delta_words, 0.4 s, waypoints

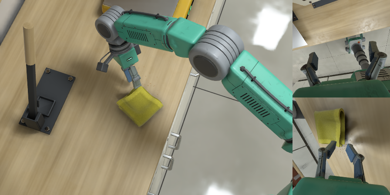R -13 1328 638, 26 89 -38, -48 46 75, 29. L -162 1028 66, 0 100 0, 37 0 93, 116. Base. Camera 1377, 2 92 40, 100 -2 0

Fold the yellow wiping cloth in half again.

R left 5 down 1 near 4 tipaway 1 ccw 14 tipleft 2 L right 0
